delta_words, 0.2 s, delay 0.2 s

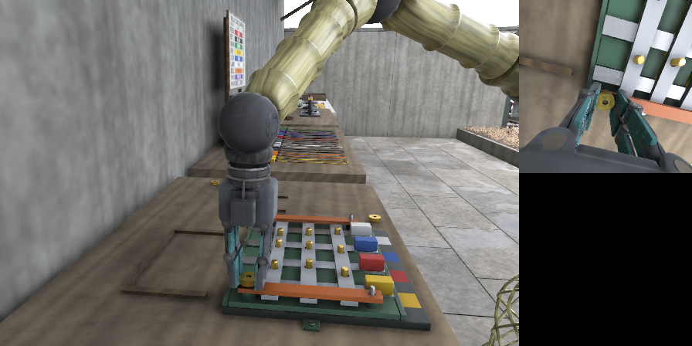R -15 304 538, 0 100 0, 98 0 -17, 27. Base. Camera 373, 0 26 97, 100 -1 0

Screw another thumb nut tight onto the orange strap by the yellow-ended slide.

R left 1 up 1 ccw 5 open 11 B500500500
